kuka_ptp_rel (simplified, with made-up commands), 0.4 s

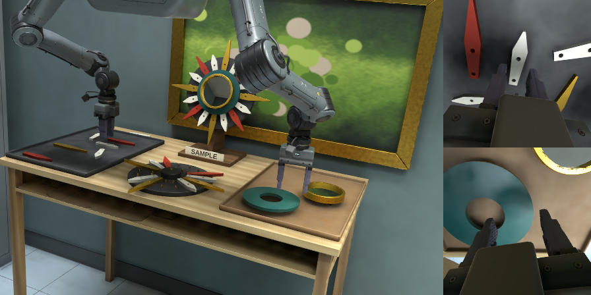R joints -44 25 25 106 -62 -50 40, 135 -439 876, 0 0 -100, 21 -98 0, 65. L joints -7 47 -25 96 -60 -46 2, 284 347 857, 0 0 -100, -100 -2 0, 31. Torso joints 638. Base. Camera -1137 -743 1358, 88 38 -28, 41 -91 9

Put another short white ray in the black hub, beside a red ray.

R: PTP_REL {A1 0.01, A2 -0.06, A3 -0.09, A4 0.02, A5 0.08, A6 -0.04, A7 -0.03}
L: PTP_REL {A1 0.85, A2 -1.79, A3 -1.10, A4 0.66, A5 -0.84, A6 -2.22, A7 1.56}
